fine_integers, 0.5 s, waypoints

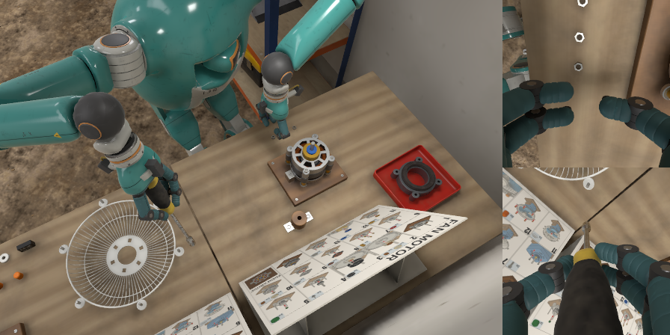R 439 -371 261, 35 0 -94, -52 83 -19, 15, tips 0 -17 145, 12 15 146, -12 16 146. L 363 1 69, -1 -1 -100, 97 -24 0, 20, tips 0 19 129, 12 -18 131, -12 -17 130. Base. Camera 762 -419 930, -36 30 -88, 68 73 -3
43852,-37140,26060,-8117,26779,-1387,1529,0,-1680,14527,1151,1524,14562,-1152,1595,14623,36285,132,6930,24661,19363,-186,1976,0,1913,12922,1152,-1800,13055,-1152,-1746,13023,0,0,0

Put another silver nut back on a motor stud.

43838,-37083,26070,-8118,26772,-1389,46,0,226,13631,1152,-78,13863,-1151,93,14024,35141,438,1604,24648,19355,-207,1998,0,1906,12924,1152,-1809,13048,-1151,-1697,13004,-1,-5,-1
